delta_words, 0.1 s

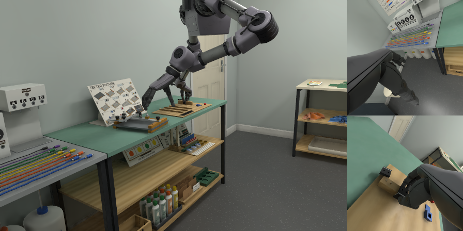R 76 494 2343, 0 100 0, 59 0 81, 26, tips 15 26 124, 22 66 125, 5 67 125, -11 40 64, -27 38 58. L -70 263 1155, 0 100 0, 99 0 17, 96, tips 15 12 123, 26 -105 124, 5 -106 125, -16 -106 122, -40 -102 103. Base. Camera 541, -1 26 97, 100 4 0

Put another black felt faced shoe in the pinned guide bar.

R left 2 up 17 near 1 tipaway 0 close 15t502517495i499491497m500492497r500500497l500500498 L right 0
